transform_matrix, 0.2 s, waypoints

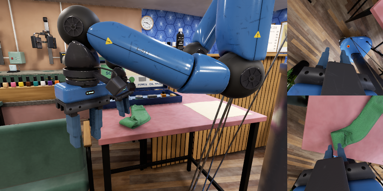R 451 54 70, -4 -16 -99, -22 -96 17, 18. L 336 364 132, 8 -1 -100, -24 -97 -1, 38. Base. Camera 67 591 309, 46 -85 -25, -88 -48 0
right matrix: 0.974 -0.223 -0.038 0.451 -0.226 -0.960 -0.165 0.054 0.000 0.169 -0.986 0.070; gripper: 0.018
left matrix: 0.967 -0.244 0.076 0.336 -0.244 -0.970 -0.014 0.364 0.077 -0.006 -0.997 0.132; gripper: 0.038
base: 0.000 0.000 0.000

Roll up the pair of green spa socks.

right matrix: 0.974 -0.223 -0.037 0.450 -0.226 -0.961 -0.159 0.052 0.000 0.163 -0.987 0.059; gripper: 0.038
left matrix: 0.967 -0.244 0.076 0.336 -0.244 -0.970 -0.015 0.365 0.077 -0.004 -0.997 0.132
